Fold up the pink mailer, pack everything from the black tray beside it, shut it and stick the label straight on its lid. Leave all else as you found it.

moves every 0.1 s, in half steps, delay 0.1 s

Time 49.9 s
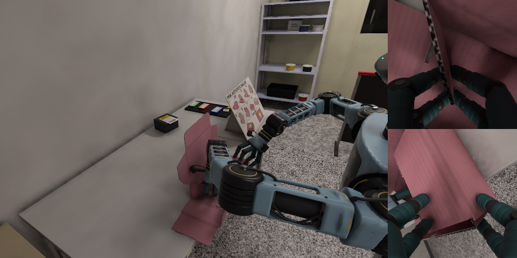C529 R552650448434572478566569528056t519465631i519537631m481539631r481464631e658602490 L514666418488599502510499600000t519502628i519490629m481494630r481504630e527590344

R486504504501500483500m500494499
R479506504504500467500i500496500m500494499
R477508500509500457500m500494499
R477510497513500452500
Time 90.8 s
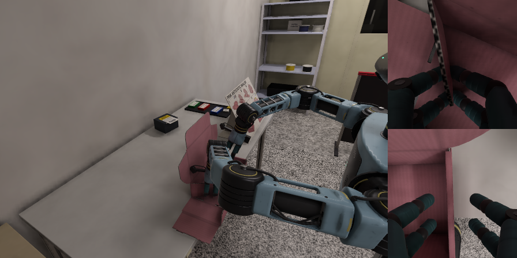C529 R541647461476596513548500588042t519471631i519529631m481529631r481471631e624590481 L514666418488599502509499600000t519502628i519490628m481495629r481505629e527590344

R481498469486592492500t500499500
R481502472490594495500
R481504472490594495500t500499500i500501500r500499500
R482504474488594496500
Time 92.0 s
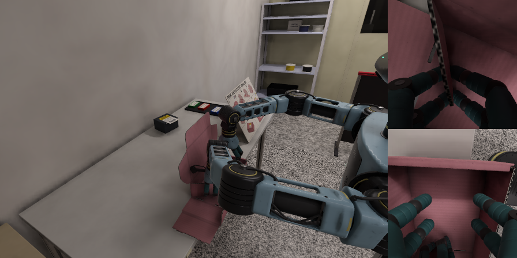C529 R535649446500600500590500457050t519467631i519533631m481533631r481467631e608592469 L514666418488599502509499600000t519502628i519490628m481495629r481505629e527590344

R495590491
R498554497
R498538501 L495530496t500489494i500520490m500523487r500476487
R497526499 L495522496t500496498i500507497m500508496r500492496
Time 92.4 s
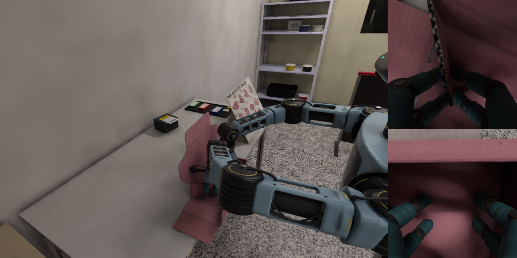C529 R534666444500600500589500454051t519466631i519534631m481534631r481466631e606600466 L514666418488599502509499600000t519502628i519490628m481495629r481505629e527590344

L495514496t500501500i500499500m500499500r500501500
Ri500500501m500500501 L494510494t500503500i500497500m500497500r500503500
L492504491t500501500i500499500m500499500r500501500
Rt500499501m500499501 L490478487t500502500i500498500m500497500r500502500
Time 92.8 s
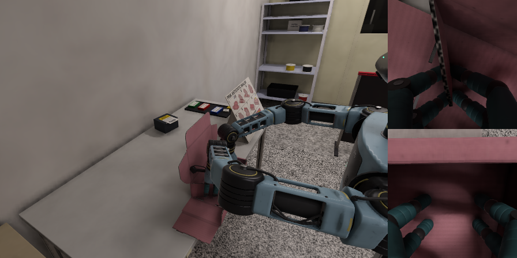C529 R534667444499600500589501454051t519467631i519534630m481535630r481466631e606600466 L514666418488599502509499600000t519504628i519488629m481494629r481506629e527590344

Rt500498501r500499501 L487446482500498500500t500507501i500494501m500492501r500507501
Ri500499501m500498501 L487410475502480496500t500513502i500487501m500488501r500512501
Ri500498501 L491392466505460490500t500510502i500488502m500491502r500509502
Rt499497501r500498501 L493400457507446484500t500511501i500489501m500490501r500510501
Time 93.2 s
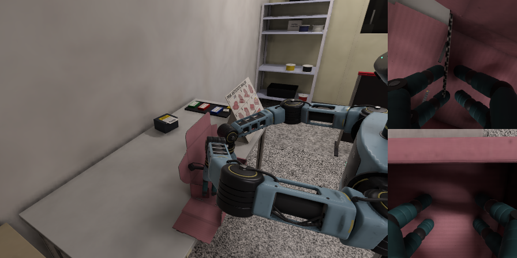C529 R534667444500600500589500454051t519468631i519535631m481535631r481467631e606600466 L513659415488599502507499600014t519512629i519481630m481487630r481513630e526586340

Rm500498501 L494420455506444482500m500493501
Rt499497501i500498501m500498501 L495452465503458486500t500506500i500499500r500505500
Li500504500m500497500
Rt500497501m500498501r500498501
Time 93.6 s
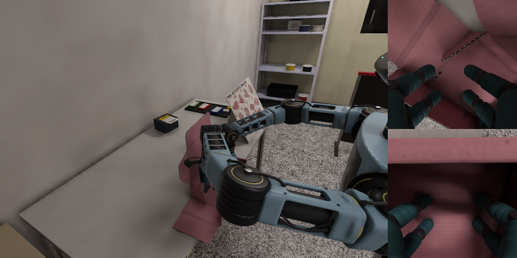C529 R534666444500600500589500454051t519467631i519534631m481535631r481466631e606600466 L512645409495600504480495598034t519522630i519472631m481479631r481522631e525581331

Lm500499500
Rt500496500i500498501
hold
Rm500497501
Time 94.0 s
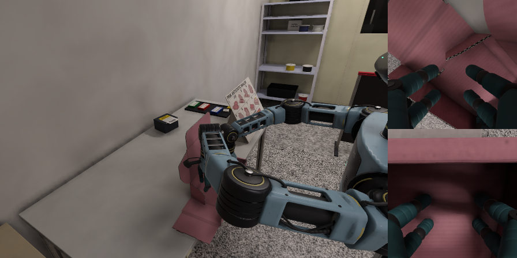C529 R534666444500600500589500454051t519467631i519534631m481534631r481466631e606600466 L512644407497600504474495596032t519524630i519476631m481477631r481523631e525580330

Rr500498500 L497502499
R500524500500500500500 L495504499
hold
Rt500502500i500495500m500495500r500503500
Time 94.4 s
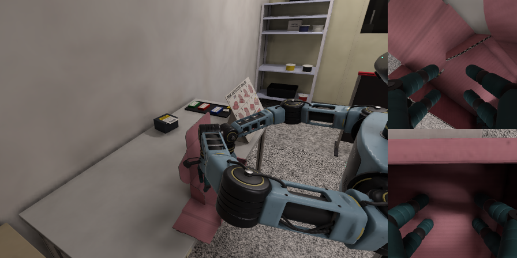C529 R534666444500600499589500454054t519464631i519534631m481534632r481466631e606600466 L512644407497600504474496596032t519524630i519476631m481477631r481523631e525580330

Rt500506500i500491499m500490499r500509499
Rt500507499i500489498m500489498r500510499
hold
Ri500493499m500491499r500504500
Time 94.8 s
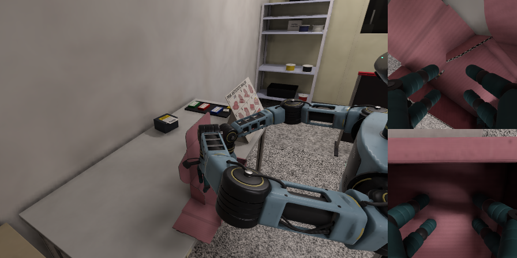C529 R534666444500600500589500454052t519464631i519532631m481534631r481470631e606600466 L511644407497600504474496596032t519524630i519476631m481477631r481523631e525581330

Rt500504500i500500501m500495500r500499500 L502500492501488497500t500503500i500498500m500497500r500503500
R502522499t500502501i500503501m500497501r500498501 L509498469505464492500
Rt500501501i500504501m500498501r500497501 L514498442508442486500t500505500i500495500m500494500r500506500
Rt500500501i500505501r500496501 L520500420510430482500m500496500
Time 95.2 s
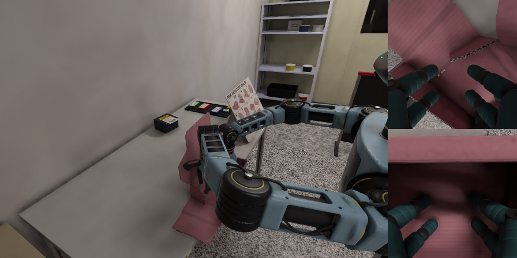C529 R534667444500600500589500454043t519468630i519527630m481533630r481473630e606600466 L512644404498600505463495593036t519526630i519474631m481474631r481526631e525581328

Rm500499501 L521504410511426479500t500505500i500494500m500494500r500506500e508506390
Ri500505501r500495501 L521508410510424478500e515506390
Ri500505501 L518510421510428478500t500505500i500494500m500494500r500506500e519514400
L511512442510436478500r500504500e519518416
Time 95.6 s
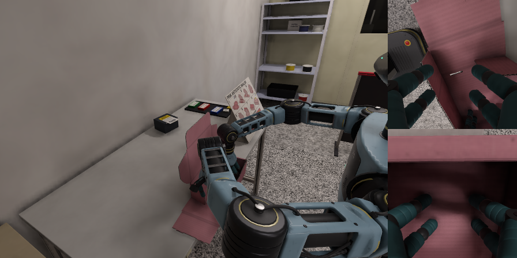C529 R534667444500600500589500454044t519467631i519528630m481533630r481472630e606600466 L516644390506599513427495569046t519531630i519469631m481469631r481531631e526581310

Ri500505501m500500501 L504522460512450481500t500506500i500494500m500494500r500506500
L497542476514470484500
Rt500499501 L495562484515486486500t500506500i500494500m500494500r500506500
L494584490516496488500
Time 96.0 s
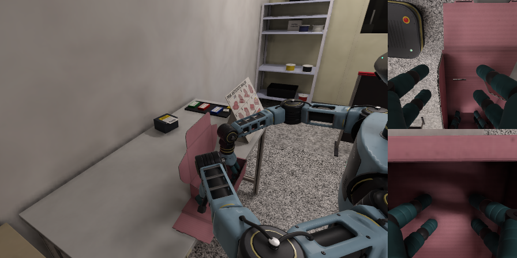C529 R534667444500600500589500454044t519467631i519528630m481533631r481472630e606600466 L517649383511597523411499546058t519537630i519463631m481463631r481537631e529585298

L487580498515500491500t500505500i500494500m500495500r500505500
Ri500505501 L476556510m500496500r500504500
Rt500499500r500495500 L466528521t500505500i500495500m500495500r500505500
L458510528m500496500r500504500
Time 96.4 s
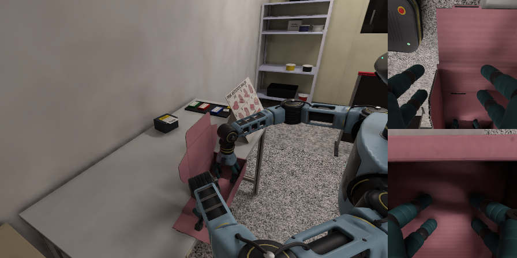C529 R534667444499600500589501454044t519468631i519528630m481533631r481471631e606600466 L514660383516594530411501546069t519543630i519458631m481458631r481542631e529591296

L459504529t500505500i500495500m500495500r500506500
L468502531m500496500r500504500
L479500534t500505500i500495500m500495500r500505500
L483500538i500496500m500496500
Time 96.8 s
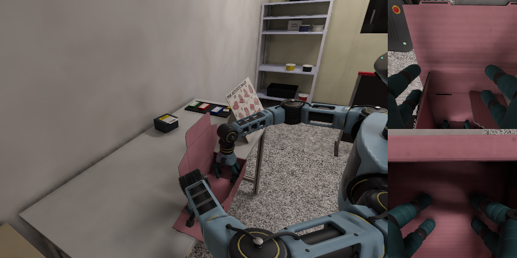C529 R534667444500600500589500454044t519467630i519528630m481533631r481469630e606600466 L508661388516594530411501546079t519548631i519453631m481451631r481547631e527592302

L495500545t500505500i500494500m500495500r500506500e490494541
L512500565m500496500r500504500e488494554
L529500583t500505500i500494500m500495500r500506500e488494566
L539500596i500496500e490494576
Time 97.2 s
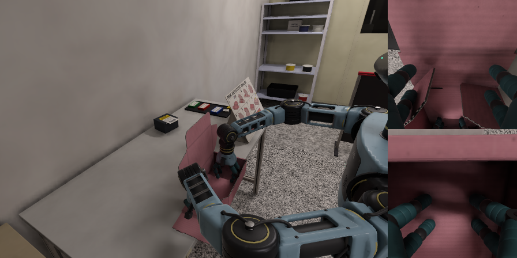C529 R534667444500600500589500454044t519467630i519528630m481533631r481469630e606600466 L508661396516594530411501546089t519553631i519447631m481444630r481552631e525591309

L543502598t500505500i500495500m500495500r500506500
L544502600r500505500
L538500587m500495500r500505499
L523500554r500504499
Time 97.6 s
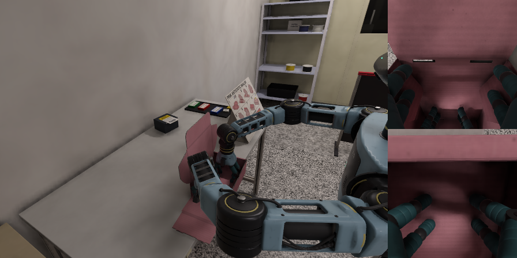C529 R534667444500600500589500454044t519468630i519528630m481533631r481469630e606600466 L514661412516594530411501546100t519558631i519442631m481440631r481557631e523590322

L503500505t500497501i500504501m500503501r500499500
L478500448t500492502i500511502m500512502r500490502
L459498406t500486502i500520502m500521503r500480503
L447498382t500479501i500531500m500531501r500469501
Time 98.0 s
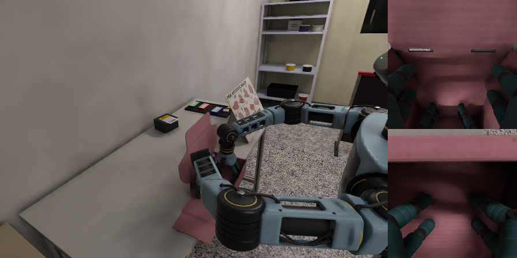C529 R534667444500600500589500454044t519468630i519528630m481533631r481469630e606600466 L516661414516594530411500546094t519556632i519445632m481443632r481555632e523591325

L453498395t500477499i500534497m500534497r500466497
L468500433t500508498i500487498m500489497r500512497
L486500469
Li500474499
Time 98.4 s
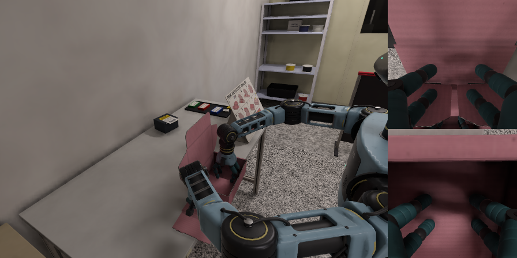C529 R534667444500600500589500454044t519467630i519528630m481533631r481468630e606600466 L508660397515594531411500546046t519536632i519473632m481472633r481527632e525591310

hold
Lm500496499
hold
hold
hold
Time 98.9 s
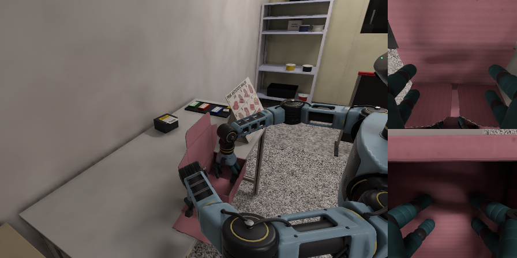C529 R534667444500600500589500454044t519467630i519528630m481533631r481468630e606600466 L507660396516594530411500546088t519552631i519448631m481448631r481552631e525591309

L501500502
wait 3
L506506459512496500500t500499500i500502500m500502500r500498500
L515510416522494501500t500497500i500504500m500504500r500496500
L521514380531492500500t500494501i500507501m500508501r500492501
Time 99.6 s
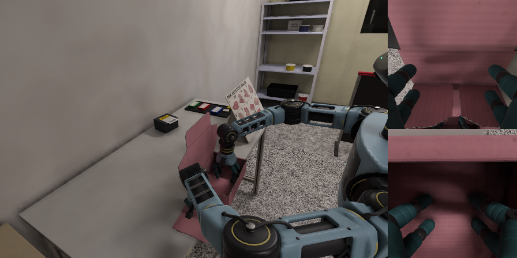C529 R534667444500600500589500454044t519468630i519528630m481533631r481468630e606600466 L508661393515593533411499545087t519552631i519448631m481448631r481552631e525591308

L522516370532492499500t500496500i500504500m500504500r500496500
L522516370534490498500t500493501i500509501m500509501r500490501
L522516370534490498500t500498500i500502500m500502500r500498500
L522516370532490499500t500495500i500506500m500508500r500492500
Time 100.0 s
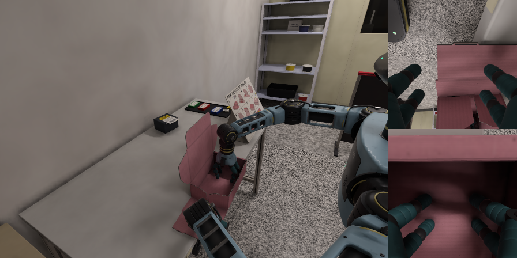C529 R534667444500600500589500454044t519468630i519528630m481533631r481468630e606600466 L512663372512585551408490539073t519545631i519455632m481456632r481544631e537595282

L520526378534492498500i500502499m500503499r500498499
L510564417540494492500i500503500
L501606462544494487500t500494499i500509499m500509499r500491499
L500600516533494489500t500499500i500501500m500499500r500501500
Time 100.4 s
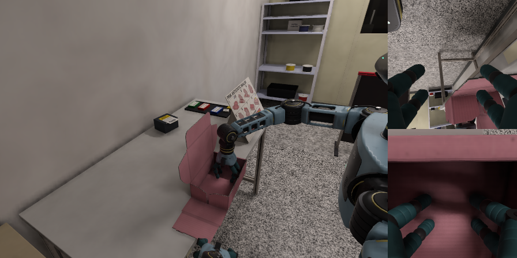C529 R534667444500600500589500454045t519467630i519528630m481532630r481468630e606601466 L515669354512571569406484532066t519541631i519459631m481460631r481541631e555597266

L510558555r500502500
L521484565498496504500
L522422552482500509500i500498500
L517384539470500516500m500499500
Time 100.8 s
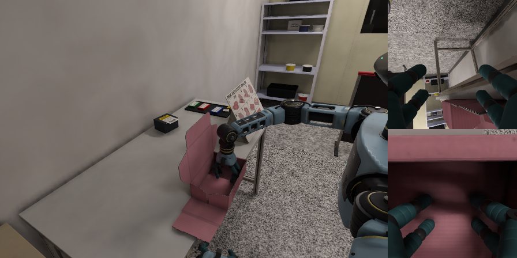C529 R534667444500600500589500454045t519468630i519529630m481533630r481468630e606600466 L516678360512563576405485528064t519540631i519460631m481460631r481540631e549599270

L514372538464502517500
L515376552459502518500
L518380569458502519500
L526394585458500523500r500501501e421472571
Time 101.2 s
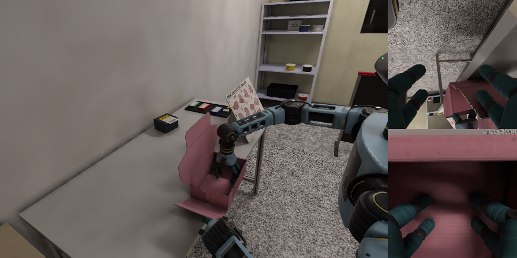C529 R534667444500600500589500454045t519467630i519528630m481533630r481468630e606601466 L519658366507577564407482532065t519540631i519460631m481459631r481541631e551596268

L532408600458496530500e405456602
L540434612458494539500
L545458620460492550500
L546488626465492558500
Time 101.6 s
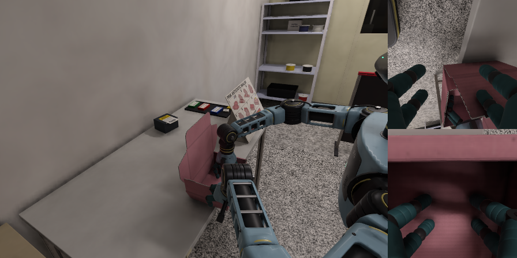C529 R534667444500600500589500454045t519467630i519528630m481533630r481468630e606600466 L524643381493590543410476536065t519540631i519459631m481459631r481541632e537590282

L546512626475492562500e440448717
L534530606487494552500
L518538576501496539500
L502540550r500500499
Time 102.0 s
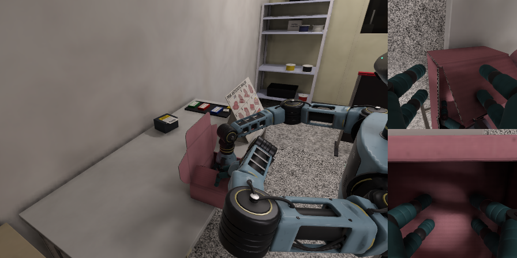C529 R534667444500600500589500454045t519467630i519529630m481533630r481468630e606600466 L530643401462589526419454537065t519541631i519459631m481459631r481542632e525582316

L495540531501504506500
L494532506493530497500
L498522478486564492500
L498512462484600493500e509502387
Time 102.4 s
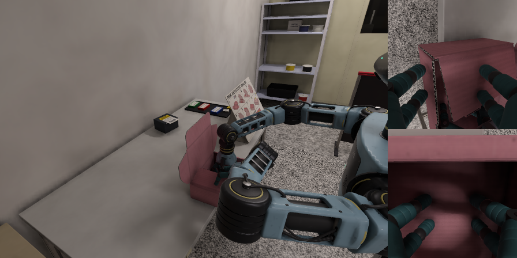C529 R534667444500600500589500454045t519467630i519529630m481533631r481468630e606600466 L530649407457586528426448543065t519541631i519459631m481459631r481542631e524584325

L492508460487624494500r500497500e517506373
L483504475488638496500r500496501e518506403
L469504491488642496500r500495501
L458504512489636497500r500495501
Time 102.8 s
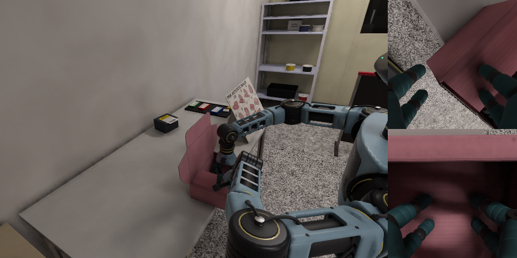C529 R534667444500600500589500454045t519467630i519529630m481533630r481468630e606600466 L529651401485590541472456586065t519541631i519459631m481459631r481544631e526584306

L452508529488624500500r500495500
L459512537491598501500r500495500
L471518536494568501500r500495500
L485518525497536502500
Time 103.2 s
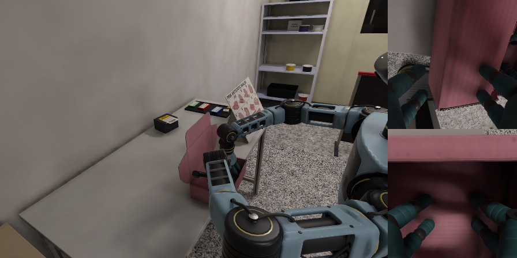C529 R534667444500600500589500454045t519467630i519529630m481533631r481468630e606600466 L523652405514593535532462587065t519540631i519459631m481459631r481540631e525587310

Lt499501500
Lr500499500
Lr500501500
L499502503500500500500
Lr500502501
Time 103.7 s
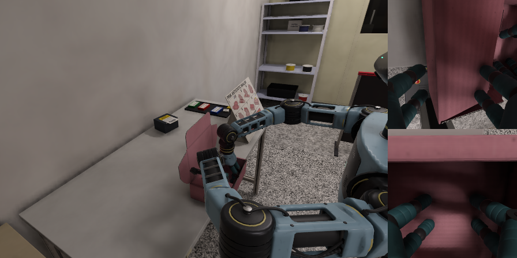C529 R534667444500600500589500454045t519467630i519529630m481533631r481468630e606600466 L521654407517593533542463583066t518541631i519459631m481459631r481538631e524588315

hold
Lr500502501
L501504502497500502500t501498500i500503500m500503500r500497500
L502508508488500507500t501492499i500512499m500513499r500487498
L506514513480500510500t500485498i500523496m500524496r500476495
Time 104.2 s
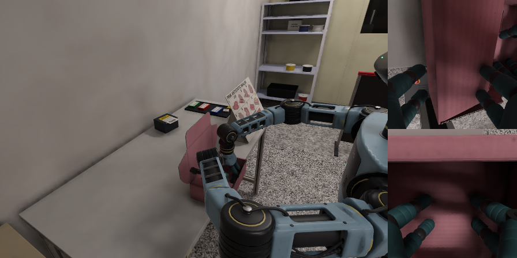C529 R534667444500600500589500454045t519467630i519529630m481533631r481468630e606600466 L521654407517593533542463583066t518541631i519459631m481459631r481540632e524588315

L506520513475500513500t500486498i500522496m500522496r500477495
L505520511473500514500t500496500i500509499m500510499r500490499
L506524513472500515500t500502501i500506500m500507500r500498501
L505528511472500515500m500506500r500500501e505486562
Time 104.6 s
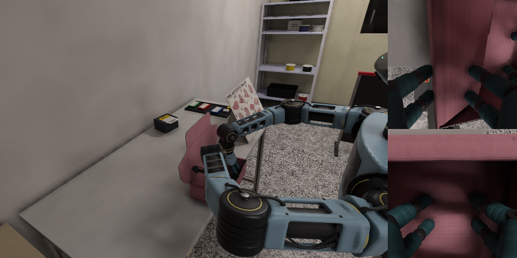C529 R534667444500600500589500454045t519467630i519529630m481533630r481468630e606600466 L521656407512597523543474586041t519527629i519470630m481470630r481524629e524586322

L502530508473500514500i500504500m500504500r500503501e506490557
L502526503479500512500t500499500i500502500m500502500r500501501e506492545
L501522502486500508500t500494499i500508499m500508499r500494500
L499518498491500505500t500489498i500517497m500517497r500485497
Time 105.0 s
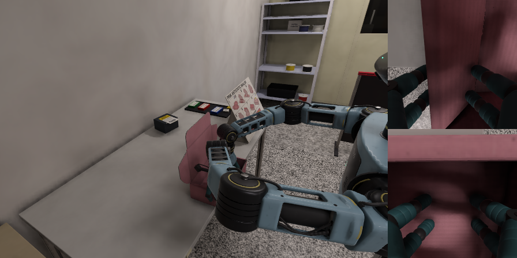C529 R534667444500600500589500454045t519467630i519529630m481533630r481468630e606600466 L522659408504600507545492589045t519530631i519469631m481469630r481525630e525584332

L498516497495502503500t500483495i500527491m500527492r500475491
L499514498497502502500t500487496i500526492m500526492
L500514500t500490496i500526490m500526490r500478490
L502512503m500523491
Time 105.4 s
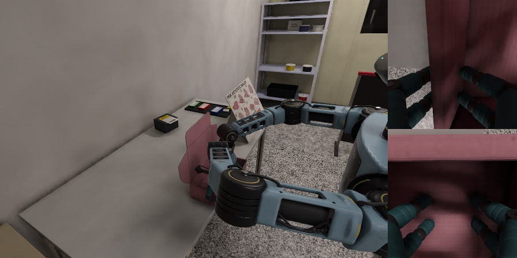C529 R534667444500600500589500454045t519467630i519529630m481533630r481468630e606601466 L521662406500600501545499589020t519514627i519478629m481478629r481512627e525584333

L501514502500500500500t500497499i500522492m500521492r500484492
L500514500t500495499i500524491m500524491r500482491
L499516498r500481491
L499516498t500494498r500480490
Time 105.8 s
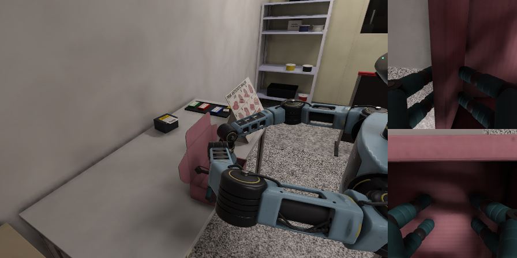C529 R534667444500600500589500454045t519467630i519529630m481533630r481468630e606601466 L521662406500600500544500590018t519514626i519480629m481479628r481513627e525584333

L499516498r500481491
L498516497
L498516497
L497514495
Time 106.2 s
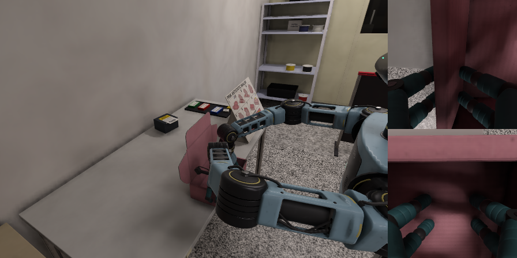C529 R534667444500600500589500454045t519467630i519528630m481533630r481468630e606601466 L520662405500600501544500590017t519514627i519481628m481481628r481513627e525584333

L496514493
L496514493i500521491
Lr500479490
hold
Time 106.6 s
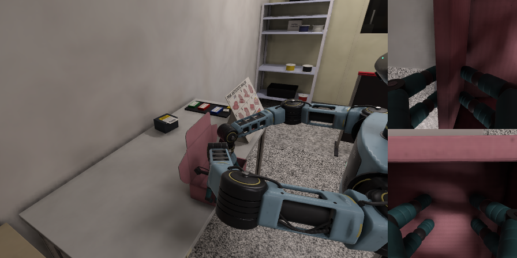C529 R534667444500600500589500454045t519467630i519528630m481533630r481468630e606601466 L520662405500600501545499589017t519516627i519483628m481482628r481515627e525584332

L497514495
hold
hold
hold
Lt500491497i500519492m500519492r500478490
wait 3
L497510495
L497506495
L497502495
L497498495
L497498495
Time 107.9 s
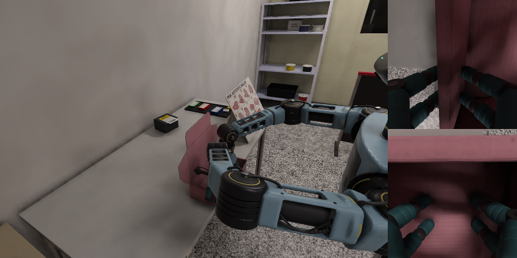C529 R534667444500600500589500454045t519467630i519528630m481533631r481468630e606601466 L520662405500600501545499589017t519516627i519483628m481483628r481515628e525584331

hold
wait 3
L500500500500500500500
hold
hold
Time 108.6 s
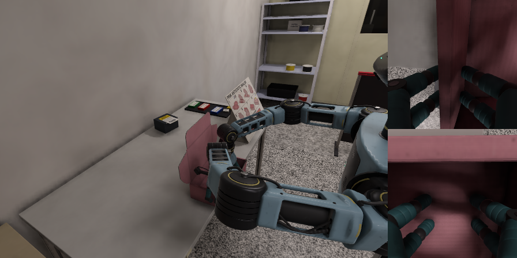C529 R534667444500600500589500454045t519467630i519529630m481533631r481468630e606600466 L520661405500600501545499590017t519516627i519484629m481483628r481516628e525584331

L499500498m500518492r500477489
L500500500500500500500
hold
hold
hold
